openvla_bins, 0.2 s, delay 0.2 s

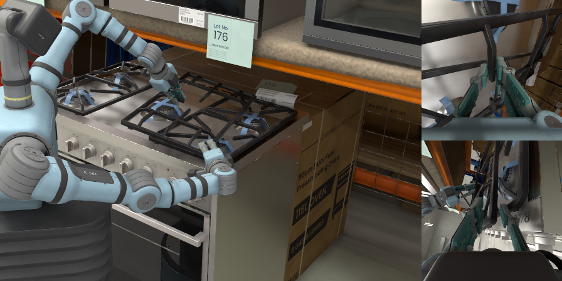R -6 32 1729, -19 -32 93, 27 89 36, 31. L -116 -144 1974, 31 51 80, 41 -83 37, 14. Camera 1719, 4 -90 -44

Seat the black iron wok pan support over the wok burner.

134 134 111 128 127 129 66 129 123 128 127 127 134 0
